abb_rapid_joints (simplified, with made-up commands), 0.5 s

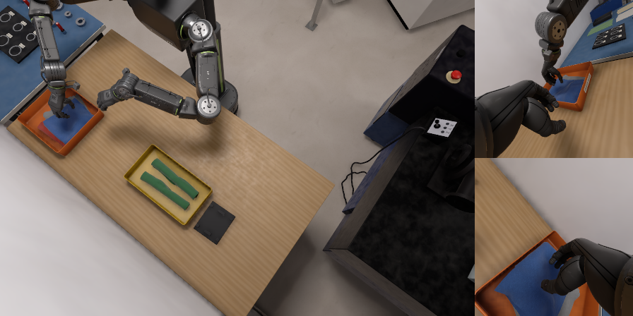R joints 110 30 -119 89 80 -50 57, 619 -108 937, -6 -1 -100, 99 16 -6, 30, tips 13 18 105, 18 61 105, 3 61 105, -11 61 103, -23 63 92. L joints 79 47 -69 119 73 -60 35, 487 43 1001, 2 -24 -97, -74 65 -18, 25, tips 13 -21 104, 17 -58 105, 3 -58 105, -10 -58 102, -23 -60 91. Torso joints 653. Base. Camera 623 803 2095, -22 -17 -96, -60 80 0
T_ROB_R: MoveAbsJ [110.4,29.5,-118.9,88.9,79.5,-50.2,57.2], v10, fine, tool0;
T_ROB_R: g_MoveTo 30.4;
T_ROB_R: Set_thumb [12.5,17.9,104.7];
T_ROB_R: Set_index [18.0,60.6,105.4];
T_ROB_R: Set_middle [2.9,61.1,105.1];
T_ROB_R: Set_ring [-10.6,61.3,102.6];
T_ROB_R: Set_little [-22.9,62.7,91.5];
T_ROB_L: MoveAbsJ [78.7,46.5,-68.6,119.0,73.0,-59.9,34.6], v10, fine, tool0;
T_ROB_L: g_MoveTo 24.6;
T_ROB_L: Set_thumb [12.7,-20.6,104.3];
T_ROB_L: Set_index [17.4,-57.6,105.2];
T_ROB_L: Set_middle [3.4,-58.0,105.4];
T_ROB_L: Set_ring [-10.3,-58.4,102.3];
T_ROB_L: Set_little [-23.1,-60.1,91.3];
Set_torso [653.3];
Set_base [0.0,0.0,0.0];

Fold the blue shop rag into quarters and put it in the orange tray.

T_ROB_R: MoveAbsJ [103.1,20.9,-116.7,67.3,83.2,-50.7,52.0], v200, fine, tool0;
T_ROB_R: g_MoveTo 44.1;
T_ROB_R: Set_thumb [12.5,10.9,104.7];
T_ROB_R: Set_index [18.0,67.6,105.4];
T_ROB_R: Set_middle [2.9,68.1,105.1];
T_ROB_R: Set_ring [-10.6,68.3,102.6];
T_ROB_R: Set_little [-22.9,70.0,91.6];
T_ROB_L: MoveAbsJ [78.7,46.6,-68.6,119.1,72.9,-59.9,34.7], v10, fine, tool0;
T_ROB_L: g_MoveTo 24.7;
T_ROB_L: Set_thumb [12.6,-19.8,104.5];
T_ROB_L: Set_index [17.4,-58.2,105.2];
T_ROB_L: Set_middle [3.3,-58.4,105.2];
T_ROB_L: Set_little [-23.0,-60.2,91.2];
